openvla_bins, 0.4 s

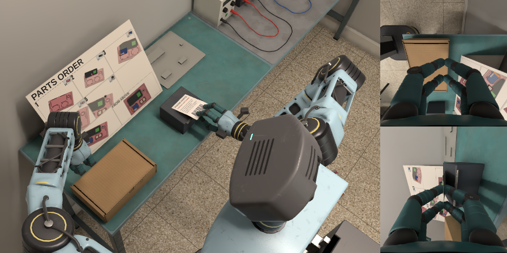R 44 -48 1358, -76 -42 50, 14 64 76, 0, tips 18 -6 130, 19 5 131, -19 5 130, -19 -5 130. L -315 110 1166, -6 51 86, -76 -58 29, 0, tips 19 8 131, 19 -5 131, -19 -6 131, -19 6 131. Base. Camera 1247, 6 -51 -86

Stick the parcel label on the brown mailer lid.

130 112 99 119 136 122 0 128 128 128 128 128 128 128 128 128 128 128 128 128 128 128 128 128 128 0 128 128 128 128 128 128 128 128 128 128 128 128 128 128 128
